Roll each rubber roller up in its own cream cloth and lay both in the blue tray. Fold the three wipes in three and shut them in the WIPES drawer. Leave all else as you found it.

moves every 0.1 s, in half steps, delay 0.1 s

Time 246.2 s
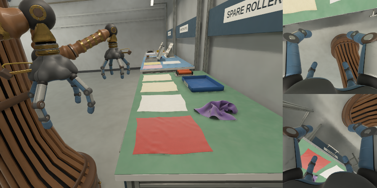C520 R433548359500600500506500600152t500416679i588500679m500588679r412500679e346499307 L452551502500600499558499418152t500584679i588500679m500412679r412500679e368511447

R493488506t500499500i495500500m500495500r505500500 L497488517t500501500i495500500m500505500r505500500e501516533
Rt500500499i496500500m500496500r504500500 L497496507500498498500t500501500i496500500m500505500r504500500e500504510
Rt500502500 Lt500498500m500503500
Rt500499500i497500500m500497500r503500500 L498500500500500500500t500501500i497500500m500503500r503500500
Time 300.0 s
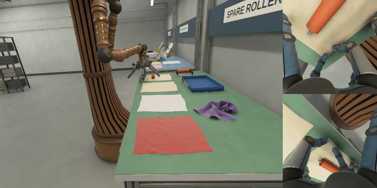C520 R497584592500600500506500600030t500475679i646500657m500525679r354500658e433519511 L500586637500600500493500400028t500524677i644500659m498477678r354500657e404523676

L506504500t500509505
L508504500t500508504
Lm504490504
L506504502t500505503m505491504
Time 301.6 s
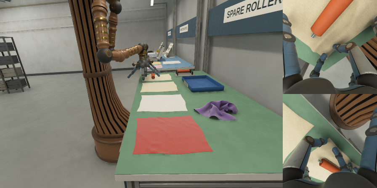C520 R497584592500600500506500600030t500475679i646500657m500525679r354500658e433519511 L503586637500600501494501400034t500526680i644500659m501473680r354500657e407524675

L498502498t500487494i495500504m499519491r507500506
Lt500489495i491500507m499516492r508500506
Lt500495498i491500507m500509496r508500506
Lt500508504i506500494m500489506r494500495
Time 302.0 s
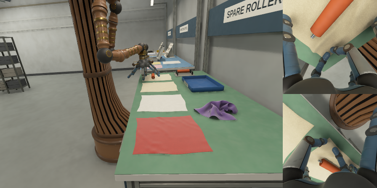C520 R497584592500600500506500600030t500475679i646500657m500525679r354500658e433519511 L503586637500600501494501400004t500513674i638500664m500490672r361500663e406524675

L498500500t500508504i509500493m500489506r492500494
L500502500t500503502i506500495m500495503r496500497
Lt500502501i504500497m500497502r498500498
L498500500t500496498i499500501m500506497r501500500
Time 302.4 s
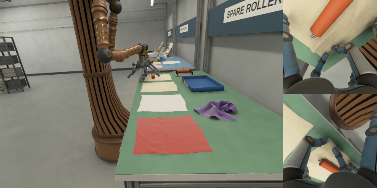C520 R497584592500600500506500600030t500475679i646500657m500525679r354500658e433519511 L503586637500600501493501400018t500519677i644500659m500482677r356500660e406524675

Lt500491495i494500505m500514492r505500504
Lt500487493m500519489r508500506
L498502500i492500506r508500506
Lt500495498i492500506m500507497r508500506
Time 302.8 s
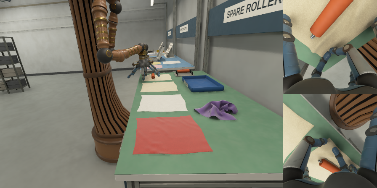C520 R497584592500600500506500600030t500475679i646500657m500525679r354500658e433519511 L503586637500600501494501400000t500510673i639500663m500495670r362500664e406524675

L498502500t500510506i507500494m500487508r491500493
Lt500504503i506500496m500495504r494500495
L498502500t500506505i510500492m500489508r490500492
Lt500502502i504500497m500498502r497500497
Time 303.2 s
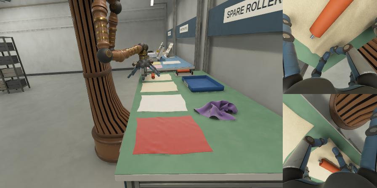C520 R497584592500600500506500600030t500475679i646500657m500525679r354500658e433519511 L503587637500600501494501400006t500513675i642500661m500488675r358500661e406524675

L498502498t500503503i503500497m500495503r496500497
Lt500501501i501500499m499500500r499500499
Lt500497499i497500502m500507496r506500505
L498502498t500493497i492500506m500512493
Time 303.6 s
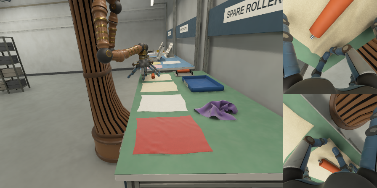C520 R497584592500600500506500600030t500475679i646500657m500525679r354500658e433519511 L503587636500600501494501400005t500512676i645500658m500488676r355500658e407524675

Lt500495497r508500506
Lt500497498i492500506m500505497r508500506
Lt500507505i507500495m500491506r493500494
Lt500509506i508500494r491500493
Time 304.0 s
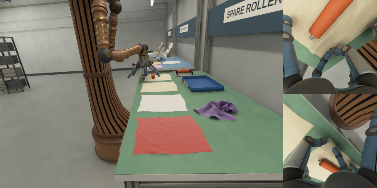C520 R497584592500600500506500600030t500475679i646500657m500525679r354500658e433519511 L503587636500600501494501400000t500509675i637500665m500493673r364500665e407524675

Lt500510506i508500493
Lt500510505m500495503
Lt500511505i503500497m500494503
Lt500511505
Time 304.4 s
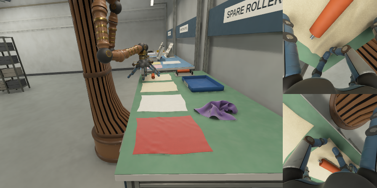C520 R497584592500600500506500600030t500475679i646500657m500525679r354500658e433519511 L503586636500600501494501400003t500511677i642500661m500488677r354500658e407524675

R500500502 L498502498t500512505i505500496m500493503
R502500508 L498498498t500512506i505500496m500492504
R505500512 L498494498498500500500t500516505i503500497m500489503
R507502514 L498490502t500515504m500489502
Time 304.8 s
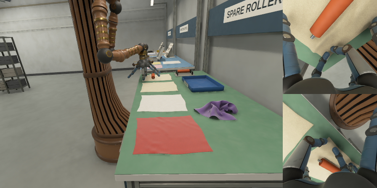C520 R497584593500600500506500600030t500475679i646500657m500525679r354500658e433519511 L503586636500600501494501400014t500517679i646500658m500483679r354500658e407524675

R507502512 L498490508m500496500
R502504508 L499492518t500504499i503500497m500496499
R498504504 L499494524t500497497m500499498
R498504500 L499496516t500495497m500499499
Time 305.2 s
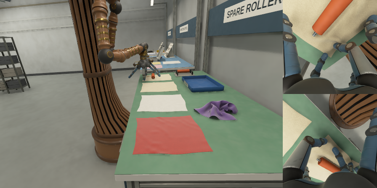C520 R498585595500600500506500600030t500475679i646500657m500525679r354500658e434521514 L503584639500600500494500400034t500530681i643500660m500476679r354500658e406524675

R498504500
R498504500
hold
hold
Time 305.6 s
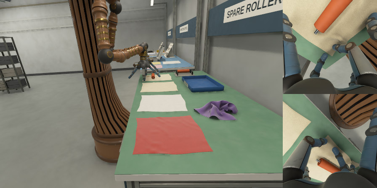C520 R498586595500600500506500600030t500475679i646500657m500525679r354500658e434521514 L503584640500600500494500400030t500525679i644500660m500475679r354500658e405523675

R498500500
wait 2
Rm500499500
Rt500505498i498500502m500492497r502500502
Rt500509495i494500505m500486493r507500506
Rt500511494i490500508m500484491r508500506
Rt500511494m500484491r508500506
Rt500492505i498500502m500510506r499500500
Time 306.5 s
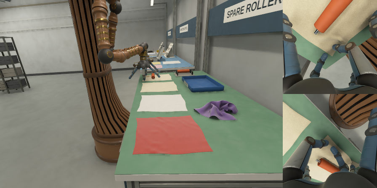C520 R498586595500600500506500600010t500483674i641500662m500513673r360500662e434520514 L503584640500600500494500400030t500525679i644500660m500475679r354500658e405523675

Rt500490505i508500493m500512507r492500494
Rt500497502i504500497m500504503r497500497
Rt500499501i506500495m500504502r496500496
Rt500502500m500498500
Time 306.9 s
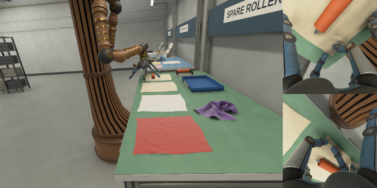C520 R498586595500600500506500600020t500478677i641500662m500518677r357500660e434520514 L503584640500600500494500400030t500525679i644500660m500475679r354500658e405523675

R498494500t500499501i505500496m500502501r495500496
R498490500t500497501i503500497m500505502r495500496
R496492504t500490501m500513502r495500496
R496494508t500489501m500513502
